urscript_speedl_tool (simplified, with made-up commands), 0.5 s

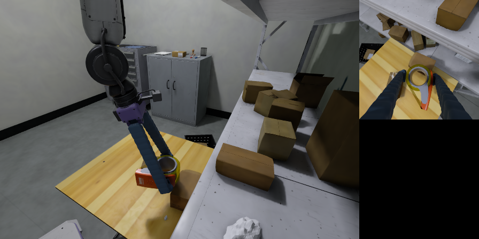R -45 461 432, 29 95 12, 3 11 -99, 113. Camera 620, 1 49 87, 100 -1 0

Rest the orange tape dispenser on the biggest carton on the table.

speedl(in_tool([0.177, -0.025, 0.066, 0.01, -0.02, -0.35]), a=5)
rq_move(115)
